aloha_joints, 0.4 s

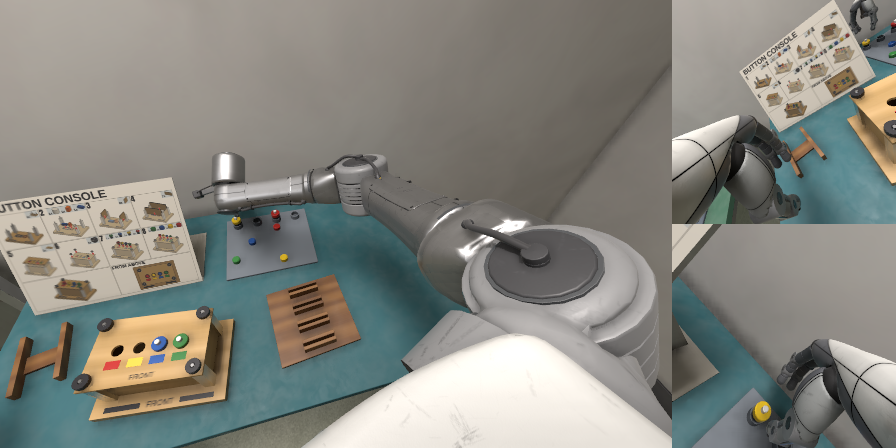R joints 60 32 -70 66 35 -56 69, 826 -189 900, 0 0 -100, 99 -15 0, 49, tips 13 18 134, 26 83 135, 7 84 135, -11 44 71. L joints 14 75 -27 122 51 -55 34, 566 402 992, 0 0 -100, -97 26 0, 44, tips 14 -20 134, 25 -80 135, 6 -81 135, -10 -43 71. Torso joints 818. Base. Head -38 47. Camera 119 -47 1516, 53 -42 -73, -62 -79 0
[0.248, 1.305, -0.476, 2.137, 0.889, -0.953, 0.599, 0.42, 0.014, -0.020, 0.134, 0.025, -0.080, 0.135, 0.006, -0.081, 0.135, -0.010, -0.043, 0.071, 1.042, 0.567, -1.229, 1.150, 0.619, -0.977, 1.200, 0.47, 0.013, 0.018, 0.134, 0.026, 0.083, 0.135, 0.007, 0.084, 0.135, -0.011, 0.044, 0.071, 0.818, 0.000, 0.000, 0.000, -0.665, 0.821]

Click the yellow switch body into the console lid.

[0.248, 1.305, -0.476, 2.138, 0.889, -0.954, 0.600, 0.42, 0.014, -0.020, 0.134, 0.025, -0.080, 0.135, 0.006, -0.081, 0.135, -0.010, -0.043, 0.071, 1.034, 0.524, -1.268, 1.060, 0.625, -0.908, 1.203, 0.35, 0.014, 0.024, 0.134, 0.026, 0.075, 0.135, 0.007, 0.077, 0.135, -0.011, 0.044, 0.071, 0.818, 0.000, 0.000, 0.000, -0.662, 0.821]
